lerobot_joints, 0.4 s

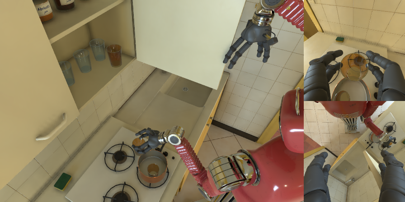R joints 160 -8 -117 47 -16 115 145, 321 63 1778, 0 0 -100, 0 100 0, 126, tips 18 -74 147, 18 74 147, -18 74 147, -18 -74 147. L joints 6 -9 21 137 138 84 -71, 383 500 1281, 39 76 -53, 89 -46 0, 56, tips 18 36 146, 18 -36 146, -18 -39 147, -18 39 146. Torso joints 760. Camera -200 576 2232, 66 -18 -73, -27 -96 0
{"right_j1.pos": 159.6, "right_j2.pos": -8.1, "right_j3.pos": -116.9, "right_j4.pos": 47.3, "right_j5.pos": -16.0, "right_j6.pos": 115.3, "right_j7.pos": 145.5, "right_grip.pos": 100, "right_thumb_x.pos": 18.4, "right_thumb_y.pos": -73.8, "right_thumb_z.pos": 146.7, "right_index_x.pos": 18.4, "right_index_y.pos": 73.6, "right_index_z.pos": 146.7, "right_middle_x.pos": -18.4, "right_middle_y.pos": 73.6, "right_middle_z.pos": 146.7, "right_ring_x.pos": -18.4, "right_ring_y.pos": -73.6, "right_ring_z.pos": 146.7, "left_j1.pos": 6.1, "left_j2.pos": -9.3, "left_j3.pos": 21.5, "left_j4.pos": 136.9, "left_j5.pos": 138.4, "left_j6.pos": 84.3, "left_j7.pos": -70.7, "left_grip.pos": 44, "left_thumb_x.pos": 18.4, "left_thumb_y.pos": 35.9, "left_thumb_z.pos": 146.3, "left_index_x.pos": 18.4, "left_index_y.pos": -36.0, "left_index_z.pos": 146.1, "left_middle_x.pos": -18.4, "left_middle_y.pos": -38.7, "left_middle_z.pos": 146.5, "left_ring_x.pos": -18.4, "left_ring_y.pos": 38.8, "left_ring_z.pos": 146.4, "t1.pos": 760.3}

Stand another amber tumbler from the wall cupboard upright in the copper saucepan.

{"right_j1.pos": 159.6, "right_j2.pos": -7.8, "right_j3.pos": -117.0, "right_j4.pos": 47.6, "right_j5.pos": -16.1, "right_j6.pos": 115.1, "right_j7.pos": 145.4, "right_grip.pos": 100, "right_thumb_x.pos": 18.4, "right_thumb_y.pos": -73.8, "right_thumb_z.pos": 146.7, "right_index_x.pos": 18.4, "right_index_y.pos": 73.6, "right_index_z.pos": 146.7, "right_middle_x.pos": -18.4, "right_middle_y.pos": 73.6, "right_middle_z.pos": 146.7, "right_ring_x.pos": -18.4, "right_ring_y.pos": -73.6, "right_ring_z.pos": 146.7, "left_j1.pos": -6.8, "left_j2.pos": -9.4, "left_j3.pos": 15.6, "left_j4.pos": 134.8, "left_j5.pos": 138.5, "left_j6.pos": 76.4, "left_j7.pos": -59.0, "left_grip.pos": 44, "left_thumb_x.pos": 18.4, "left_thumb_y.pos": 36.2, "left_thumb_z.pos": 146.1, "left_index_x.pos": 18.4, "left_index_y.pos": -35.6, "left_index_z.pos": 145.9, "left_middle_x.pos": -18.4, "left_middle_y.pos": -12.6, "left_middle_z.pos": 141.6, "left_ring_x.pos": -18.4, "left_ring_y.pos": 13.8, "left_ring_z.pos": 142.5, "t1.pos": 760.7}
